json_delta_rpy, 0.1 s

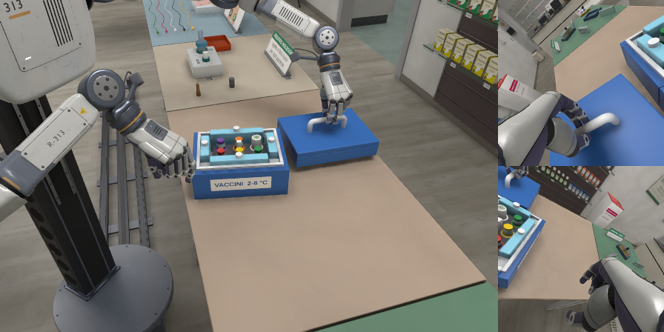R 449 -28 202, -2 -1 -100, 95 32 -2, 34, tips 15 13 124, 15 81 126, 7 44 74, -10 40 66, -22 39 59. L 616 481 109, -1 0 -100, -74 68 1, 11, tips 14 -33 124, 24 -58 125, 6 -60 125, -10 -41 60, -21 -40 55. Base. Camera 892 -479 728, -38 67 -64, 87 49 -1

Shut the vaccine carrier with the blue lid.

{"left": {"position": {"x": -2.4, "y": -3.6, "z": 21.6}, "rotation": {"roll": -0.1, "pitch": -0.2, "yaw": -0.3}, "grip": 0.00}}
